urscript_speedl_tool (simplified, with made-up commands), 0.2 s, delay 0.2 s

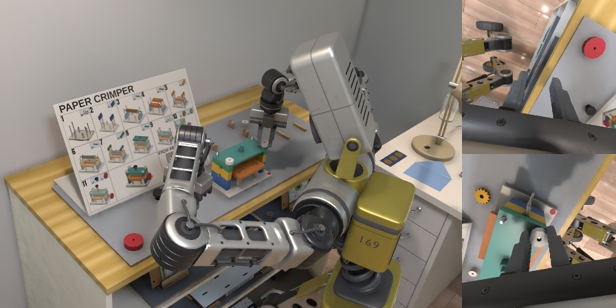R 198 882 1376, 0 100 -1, 99 0 -14, 23. L -22 847 981, 0 100 0, -83 0 56, 33. Base. Camera 1016, 6 56 82, 99 -10 0

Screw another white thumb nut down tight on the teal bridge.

right: speedl(in_tool([0.002, 0.000, 0.001, 0.01, 0.02, 1.01]), a=5)
right: rq_move(255)
left: speedl(in_tool([0.000, 0.000, 0.000, 0.00, 0.00, 0.00]), a=5)
left: rq_move(179)
set_base([0.000, 0.000, 0.00])
